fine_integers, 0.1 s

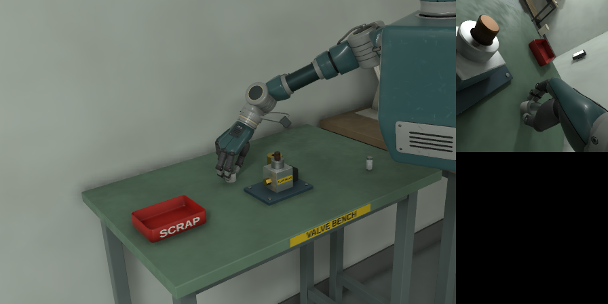R 612 -227 25, 25 -1 -97, 11 99 1, 30, tips 15 25 124, 24 70 125, 6 70 126, -10 42 56, -22 41 51. Base. Camera -107 854 604, 52 -77 -37, -84 -54 -6
61191,-22700,2502,1578,28842,-6,3028,1503,2483,12417,2363,7001,12512,602,7022,12552,-1000,4198,5600,-2185,4137,5121,0,0,0

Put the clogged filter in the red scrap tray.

61181,-22707,2480,1579,28849,-11,3582,1510,2239,12419,2363,7301,12512,600,7239,12550,-1000,4198,6000,-2085,3937,5421,4,-7,-3
